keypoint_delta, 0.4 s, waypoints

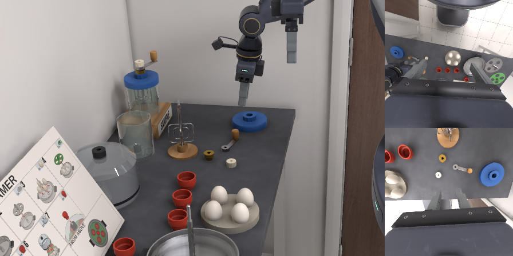R 91 760 1608, -13 99 3, 19 0 98, 38. L 188 520 1348, 0 100 0, -15 0 -99, 110. Base. Camera 951, -3 47 88, 100 7 0

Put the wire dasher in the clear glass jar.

R497503504500499500500500500 L496502505501499499501499499 B567436553
